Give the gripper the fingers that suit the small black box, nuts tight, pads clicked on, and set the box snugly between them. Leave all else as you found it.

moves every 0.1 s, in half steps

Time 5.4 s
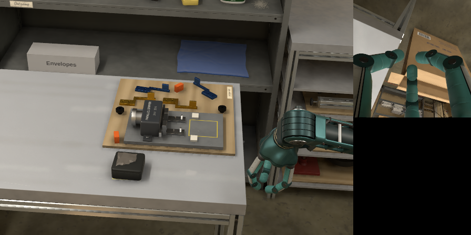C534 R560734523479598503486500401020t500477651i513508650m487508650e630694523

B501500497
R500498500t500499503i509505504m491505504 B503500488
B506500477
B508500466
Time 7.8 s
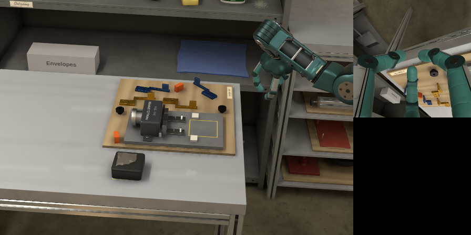C534 R577734633489598518414500448024t500480653i518510652m482510652e621694578

B516500507
B529500514
B541500520
B552501525
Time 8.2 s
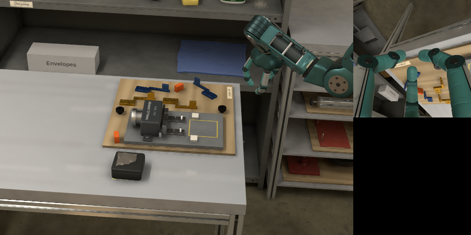C534 R568733642488598518416500445024t500480653i518510652m482510652e615694587

R495504508 B559501528
R497502502 B564502529
B566502529
B566502529
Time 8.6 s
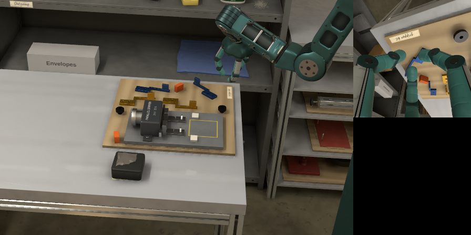C534 R547734659487598516421500438024t500480653i518510652m482510652e600694607

B562502527
B556501524
B548501520
B538501517
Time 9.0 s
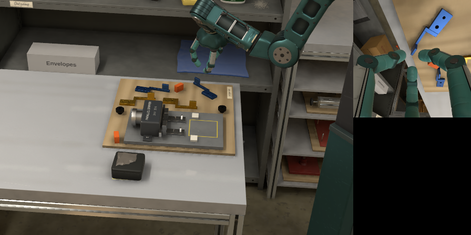C534 R529734672486598515426500433024t500480653i518510652m482510652e585694625

B526501512
B513500504
hold
hold
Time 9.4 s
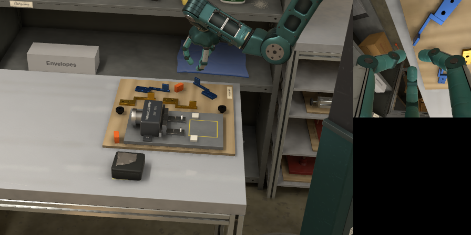C534 R525734674486598515427500432024t500480653i518510652m482510652e580694630

hold
hold
hold
hold
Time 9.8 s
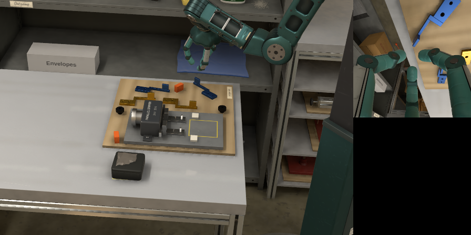C534 R525734674486598515427500432024t500480653i518510652m482510652e580694630

hold
hold
R502506496501500502500
R500516496501498502500
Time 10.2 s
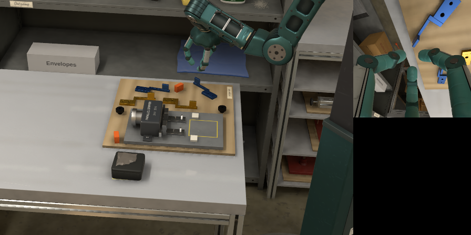C534 R526734673485598516427500432024t500480653i518510652m482510652e580694629

R497530495
R497536495499498498500
R499534494499498498500
R500524493500498500500
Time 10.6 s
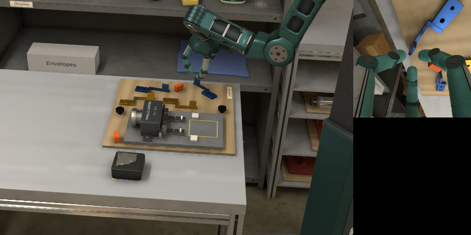C534 R525741672486598515428500431024t500480653i518510652m482510652e582694629

R500512496
hold
hold
R498514504494498494500
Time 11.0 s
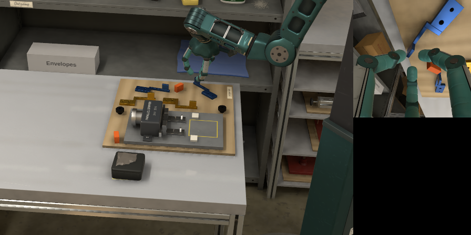C534 R525742672485598515428500430024t500480653i518510652m482510652e582694628

R497526507489498490500
R497532507489500490500
R499528503492500491500
R500518500
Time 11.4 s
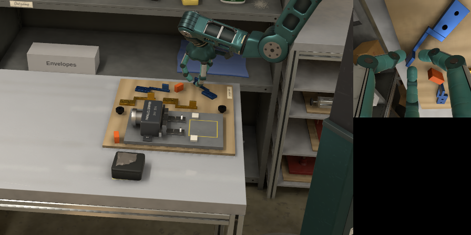C534 R525749673493599507429500430024t500480653i518510652m482510652e578693631

hold
hold
hold
Rt500505500i496498500m504498500
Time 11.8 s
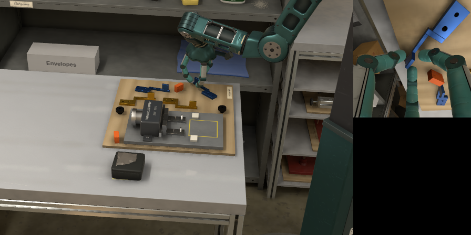C534 R525749673493599508429500430024t500480653i518510652m482510652e578692631

hold
Rt500505500i496498500m504498500
Rt500505500i496498500m504498500
Rt500505500i496498500m504498500
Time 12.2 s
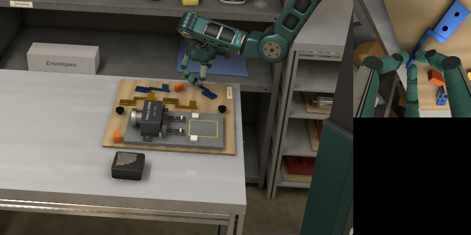C534 R525749673493599508429500430014t500486653i514508652m486508652e578693631

Rt500505500i496498500m504498500
Rt500502499i498499499m502499499
Rt500506496i493496495m507496495
Rt500511494i487492492m513492492
Rt500514492i485491490m515491490
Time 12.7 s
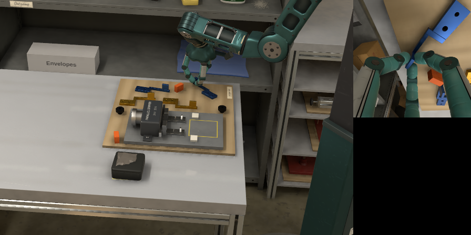C534 R525749673493599508429500430006t500487653i510505651m491505651e578693631

Ri488493493m512493493
Ri489493493m511494493
hold
hold
R500484500502500503500
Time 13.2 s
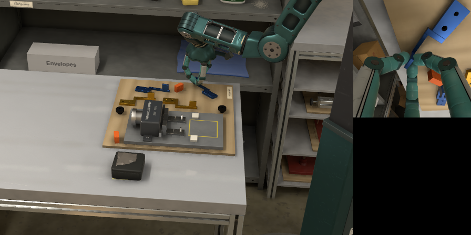C534 R525749673493599508429500430003t500487653i507504650m493504650e578693631

R500464500506502510500
R502440492511506521500
R504426483514514534500
R508436467514526545500
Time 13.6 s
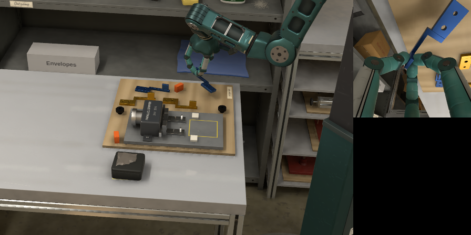C534 R525740672482597514427496432003t500487653i507504650m493504650e584695628

R507458451509538556500
R507480439496546559500
R505492436483550557500
R506498433470550551500
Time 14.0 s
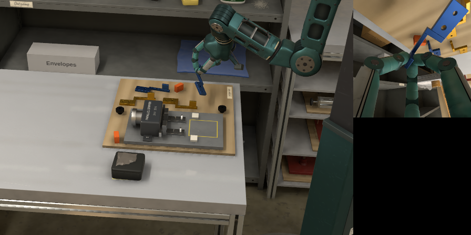C534 R525731660449582527417462459003t500487653i507504650m493504650e601698621

R504500430457548545500
R503502428448544537500
R503502428441542529500
R503500425436542523500
